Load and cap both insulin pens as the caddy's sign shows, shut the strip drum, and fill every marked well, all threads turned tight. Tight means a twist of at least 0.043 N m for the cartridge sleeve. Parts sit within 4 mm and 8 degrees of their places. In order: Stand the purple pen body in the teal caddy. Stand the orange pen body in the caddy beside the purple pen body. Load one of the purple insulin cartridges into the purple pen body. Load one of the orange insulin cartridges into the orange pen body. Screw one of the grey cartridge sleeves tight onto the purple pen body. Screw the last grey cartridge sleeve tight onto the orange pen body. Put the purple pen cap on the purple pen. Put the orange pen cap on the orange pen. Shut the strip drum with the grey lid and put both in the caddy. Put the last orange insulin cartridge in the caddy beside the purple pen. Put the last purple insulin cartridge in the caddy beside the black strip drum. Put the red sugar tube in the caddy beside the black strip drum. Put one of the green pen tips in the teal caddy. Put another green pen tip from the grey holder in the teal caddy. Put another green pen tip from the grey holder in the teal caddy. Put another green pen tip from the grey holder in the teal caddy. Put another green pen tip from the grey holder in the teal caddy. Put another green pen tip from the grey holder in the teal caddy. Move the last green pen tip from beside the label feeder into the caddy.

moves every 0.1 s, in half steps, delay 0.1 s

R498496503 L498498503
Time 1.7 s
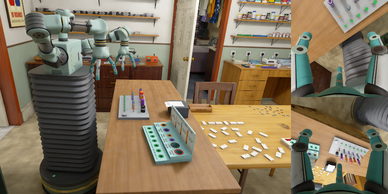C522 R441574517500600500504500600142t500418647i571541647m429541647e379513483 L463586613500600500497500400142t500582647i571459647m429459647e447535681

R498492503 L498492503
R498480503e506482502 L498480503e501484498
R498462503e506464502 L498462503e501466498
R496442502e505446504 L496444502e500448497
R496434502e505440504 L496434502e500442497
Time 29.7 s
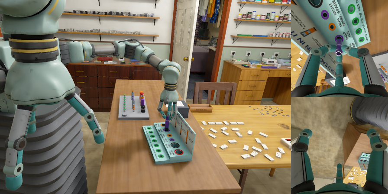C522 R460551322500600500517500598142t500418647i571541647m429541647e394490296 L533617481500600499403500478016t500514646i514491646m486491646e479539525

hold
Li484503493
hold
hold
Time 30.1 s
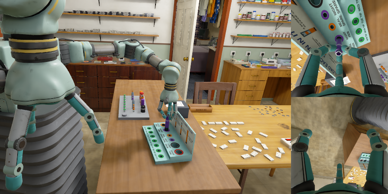C522 R460551322500600500517500598142t500418647i571541647m429541647e394490296 L533617481500600499403500478016t500514646i514491646m486491646e479539525

L497498500498500499500
L496500502498500496500t500497499
L496504502
L496508502
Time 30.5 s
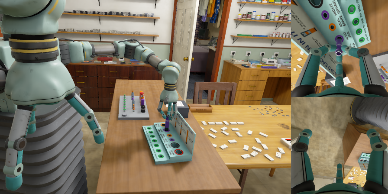C522 R460551322500600500517500598142t500418647i571541647m429541647e394490296 L533618481501600498403501478016t500514646i515491646m486491646e479539526

L497510500i485503493m515504493
L497512500
L497512500
L497512500t500498499i486503494
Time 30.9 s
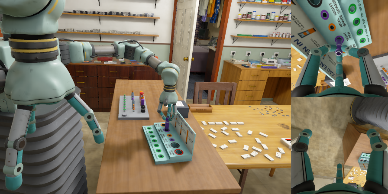C522 R460551322500600500517500598142t500418647i571541647m429541647e394490296 L532620481502600498403501478016t500514646i515491646m486491646e479541526

L497512500m514503494
L497512500
L496512502
L499510502
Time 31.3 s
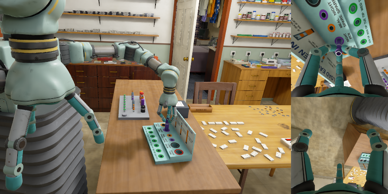C522 R460551322500600500517500598142t500418647i571541647m429541647e394490296 L532623481502600498403501478016t500514646i515491646m486491646e479542526

L499512502
L499512502
L497512500
L497510500
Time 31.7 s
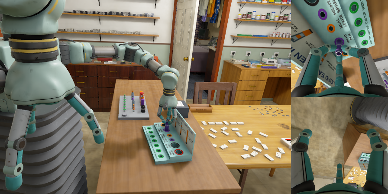C522 R460551322500600500517500598142t500418647i571541647m429541647e394490296 L533625481502600498403501478016t500514646i515491646m486491646e479544525

hold
L497496500
L498496503
Lm514504493
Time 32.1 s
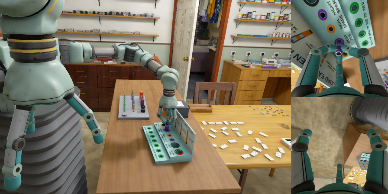C522 R460551322500600500517500598142t500418647i571541647m429541647e394490296 L532625481502600498403501478016t500514646i515491646m486491646e479544525

hold
hold
hold
L496488502m515504493
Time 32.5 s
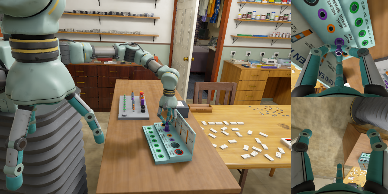C522 R460551322500600500517500598142t500418647i571541647m429541647e394490296 L533625481502600498403501478016t500514646i515491646m486491646e479544525

L497478500t500497498i485503493
L497468500
L497466500
L496466502t500496498i482505491m518505491
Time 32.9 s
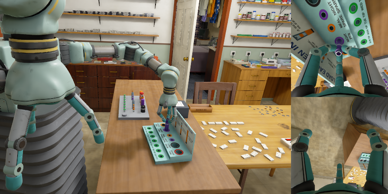C522 R460551322500600500517500598142t500418647i571541647m429541647e394490296 L532622481502600498403501478016t500514646i515491646m486491646e479542526

L497468500t500495498i480506490m519506490
L497478500t500494497m520506489
Li481505490
Lt500494498i482505491m519505491
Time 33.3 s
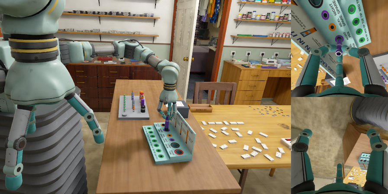C522 R460551322500600500517500598142t500418647i571541647m429541647e394490296 L532617481502600498403501478015t500514645i514492646m486492646e478539526

hold
Li481505491m519505490
Lt500495498i482504492m518505491
Lt500496498i483504492
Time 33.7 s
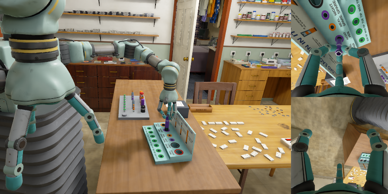C522 R460551322500600500517500598142t500418647i571541647m429541647e394490296 L532617481502600498403501478016t500514646i514491646m486491646e478539526

Lt500497498i484504492m517504492
Lt500498499i485503493m516504493
hold
Lt500497499
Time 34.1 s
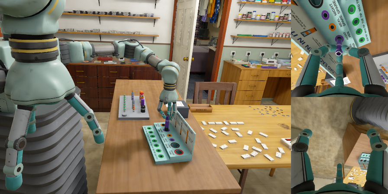C522 R460551322500600500517500598142t500418647i571541647m429541647e394490296 L532617481502600498403501478016t500515646i514491646m486491646e478539526

Li484504493m516504492
hold
Li485503493
Lt500498499m515503493
hold
Li486503493
hold
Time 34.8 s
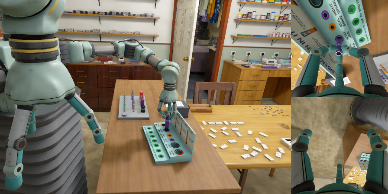C522 R460551322500600500517500598142t500418647i571541647m429541647e394490296 L532617481502600498403501478016t500515646i514491646m486491646e478539526

hold
Lt500497499
L499500502i484504493
L499502502
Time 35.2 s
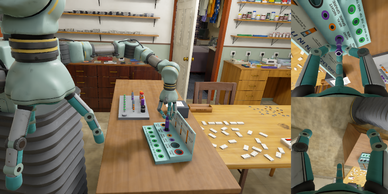C522 R460551322500600500517500598142t500418647i571541647m429541647e394490296 L532617481502600498403501478016t500515646i514491646m486491646e478540526

L499508502i485504493m516504492
L497510500
L497512500m515503493
L497512500t500498499i486503494
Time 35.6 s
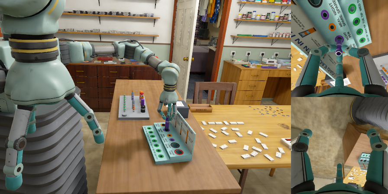C522 R460551322500600500517500598142t500418647i571541647m429541647e394490296 L532619481502600498403501478016t500515646i515491646m486492646e479541526

L499512502
L499512502
L499512502m514503494
L497510500
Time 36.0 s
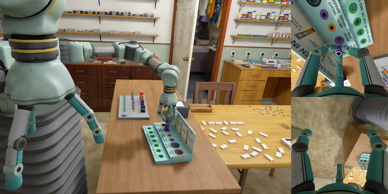C522 R460551322500600500517500598142t500418647i571541647m429541647e394490296 L533622482502600498403501478016t500515646i515491646m486492646e479542526

L497510500m514503493
L497510500
L497512500
L497512500
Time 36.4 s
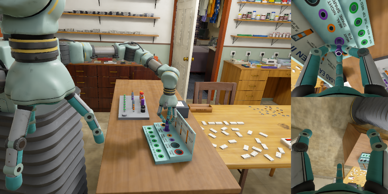C522 R460551322500600500517500598142t500418647i571541647m429541647e394490296 L533624481502600498403501478016t500515646i515491646m486491646e479543525

L496512502t500497499m515504493
hold
L496496502i485503493
L498496503
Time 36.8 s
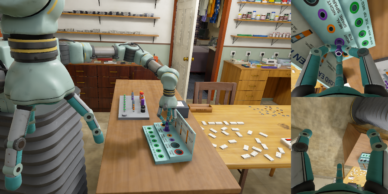C522 R460551322500600500517500598142t500418647i571541647m429541647e394490296 L532625481502600498403502478016t500515646i515492646m486492646e479544525

hold
Lt500497498
hold
hold
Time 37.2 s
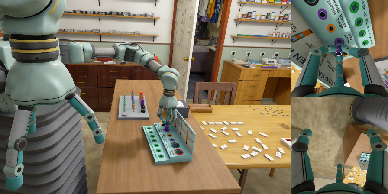C522 R460551322500600500517500598142t500418647i571541647m429541647e394490296 L533625481502600498403501478016t500515646i514492646m486492646e479544525

L497488500t500496498i484504492m517505491
L497476500t500495498i481505490m519505490
L497468500m519506490
L497466500i482505491m519505490
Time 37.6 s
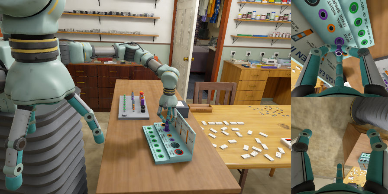C522 R460551322500600500517500598142t500418647i571541647m429541647e394490296 L533622481502600498403501478016t500514646i514492646m486492646e479542526

L497466500t500495498m518505491
L499466502i482504492
L498476503
Li483504492
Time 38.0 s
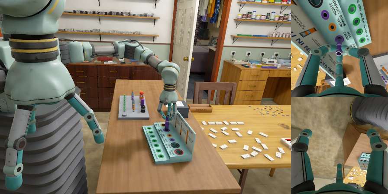C522 R460551322500600500517500598142t500418647i571541647m429541647e394490296 L533617482502600498403501478016t500514646i514491646m486492646e478539526

Lt500496498m517504491
L497498500m517504492
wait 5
L497498500501500498500
L497500498502500497500
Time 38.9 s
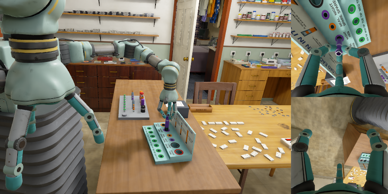C522 R460551322500600500517500598142t500418647i571541647m429541647e394490296 L533617482502600498403501478016t500514646i514491646m486492646e478539526

L495502496
L497506498502500497500t500497499
L497510500
L497512500
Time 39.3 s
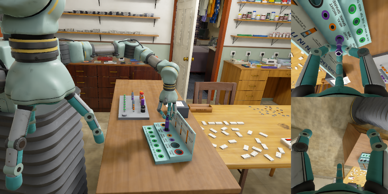C522 R460551322500600500517500598142t500418647i571541647m429541647e394490296 L532618481503600499403503478016t500514646i514491646m486492646e478540526

L497512500
L497512500i484503492m516504492
L499512502
L499512502
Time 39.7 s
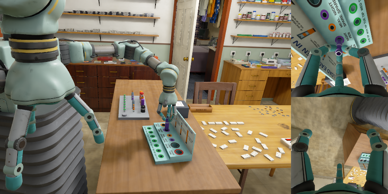C522 R460551322500600500517500598142t500418647i571541647m429541647e394490296 L532620481504600500403503478016t500515646i514491646m486492646e479541526

L497512500i484503493
L497510500
L497510500
L499510502
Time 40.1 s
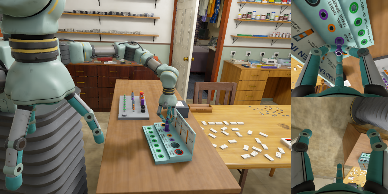C522 R460551322500600500517500598142t500418647i571541647m429541647e394490296 L532623481504600500403503478016t500515646i514491646m486492646e479543525

L497512500
L497512500
hold
L497498500m516503493
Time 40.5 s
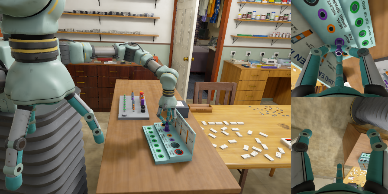C522 R460551322500600500517500598142t500418647i571541647m429541647e394490296 L532625481504600499403504478016t500515646i514491646m486492646e479544525

hold
hold
hold
hold
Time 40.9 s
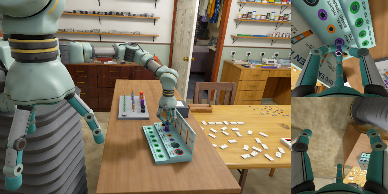C522 R460551322500600500517500598142t500418647i571541647m429541647e394490296 L532625481504600500403504478016t500515646i514491646m486491646e479544525

hold
L498496503
L499486502
L499476502
L497466500m515504493
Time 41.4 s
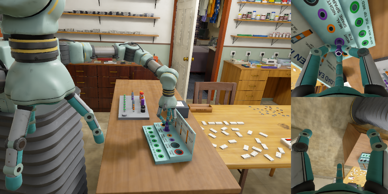C522 R460551322500600500517500598142t500418647i571541647m429541647e394490296 L532624481504600500403503478016t500514646i514491646m486491646e479543525

L497464500i485503493
L497464500
L499466502
L499476502
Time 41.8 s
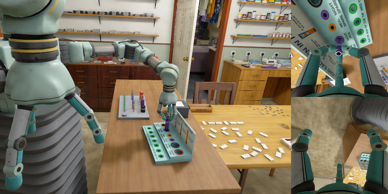C522 R460551322500600500517500598142t500418647i571541647m429541647e394490296 L532618481504600500403503478016t500514646i514491646m486491646e479540526

L499486502
hold
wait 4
L496498499
L497500498502500501500
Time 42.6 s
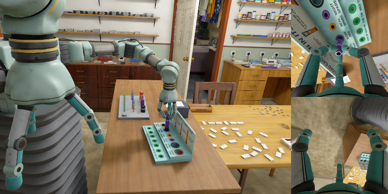C522 R460551322500600500517500598142t500418647i571541647m429541647e394490296 L532617481504600500403503478016t500514646i514491646m486491646e478539526

L495502496
L497506498
L497510500
L497512500
